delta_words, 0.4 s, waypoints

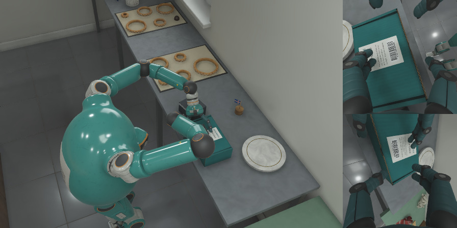R 158 1388 1070, 55 81 21, 79 -59 19, 52, tips 0 -35 146, 12 34 147, -12 34 147. L 161 1443 1151, 20 78 -59, -98 19 -8, 112, tips 0 65 146, 12 -66 147, -12 -62 148. Base. Camera 1548, 1 75 66, 100 -1 0

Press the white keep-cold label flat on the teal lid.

R right 34 up 23 near 73 tipaway 10 cw 20 tipleft 7 open 2t500500500i500500500m500501500 L left 13 down 18 near 6 tipaway 0 open 3t500501500i500500500m500497499 B500500500
